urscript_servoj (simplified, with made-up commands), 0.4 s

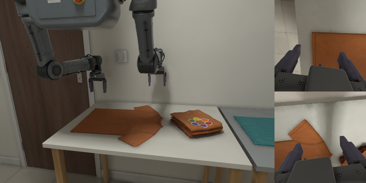R joints 18 0 2 81 -3 -98 -6, 535 -257 179, 0 0 -100, 12 -99 0, 94. L joints 3 -1 -14 94 0 -97 8, 439 147 144, 0 0 -100, -11 -99 0, 94. Torso joints 617. Base. Camera -704 -383 467, 94 20 -26, 21 -98 -2
right: servoj([0.3095, 0.0039, 0.0354, 1.4071, -0.0546, -1.7167, -0.0966])
right: rq_move(0)
left: servoj([0.0500, -0.0119, -0.2455, 1.6347, 0.0030, -1.6864, 0.1347])
left: rq_move(0)
set_torso([0.617])
set_base([0.000, 0.000, 0.0000])

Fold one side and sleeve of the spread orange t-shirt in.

right: servoj([0.2914, -0.0029, 0.0330, 1.3702, -0.1531, -1.6632, -0.2262])
right: rq_move(45)
left: servoj([0.0454, -0.0161, -0.2170, 1.5908, -0.0944, -1.6401, -0.0121])
left: rq_move(47)
